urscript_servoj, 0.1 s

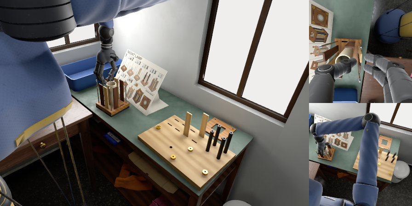R joints 92 5 -113 100 -65 2 12, 618 156 1000, -7 2 -100, -99 13 8, 18, tips 0 -21 176, 15 19 178, -15 19 178. Torso joints 919. Camera -178 -670 1611, 70 44 -56, 56 -83 5
servoj([1.6050, 0.0790, -1.9776, 1.7411, -1.1394, 0.0342, 0.2136])
rq_move(225)
set_thumb([0.000, -0.021, 0.176])
set_index([0.015, 0.019, 0.178])
set_middle([-0.015, 0.019, 0.178])
set_torso([0.919])

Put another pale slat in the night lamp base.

servoj([1.6447, 0.1596, -1.9789, 1.8034, -1.1463, 0.0587, 0.1958])
